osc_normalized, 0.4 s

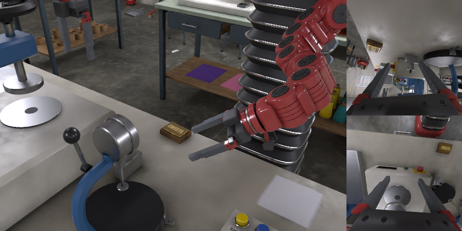R 622 -348 1050, 0 0 -100, 0 100 0, 80. L 594 11 891, 29 -76 -58, 86 47 -18, 80. Camera 1128 316 1367, -69 -48 -55, -58 82 1

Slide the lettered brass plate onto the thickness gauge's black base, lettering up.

[0.000, 0.000, 0.000, 0.000, 0.000, 0.000, -1.00, -0.247, -0.190, -0.091, 0.093, -0.134, -0.421, -1.00]
